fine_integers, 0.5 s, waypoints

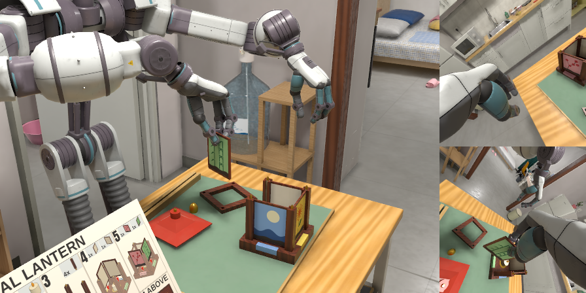R 665 -138 253, 34 -4 -94, 24 97 5, 0, tips 21 47 153, 34 66 155, 9 66 154. L 741 181 231, -1 0 -100, -100 0 1, 26, tips 21 -35 153, 33 -81 155, 9 -81 154. Base. Camera 1347 -1025 734, -55 72 -41, 80 60 -1
66521,-13836,25292,3482,27658,85,0,2141,4725,15284,3398,6644,15468,906,6636,15420,74079,18060,23055,22153,-22181,-159,2598,2128,-3475,15336,3349,-8110,15507,925,-8117,15429,0,0,0

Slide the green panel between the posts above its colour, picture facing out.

70588,-13609,26343,8651,26505,-855,0,2331,6336,14747,3212,5877,15135,810,5882,15069,74081,18051,23091,22153,-22183,-149,2621,2141,-3449,15340,3347,-8116,15505,923,-8123,15425,1,-16,-1
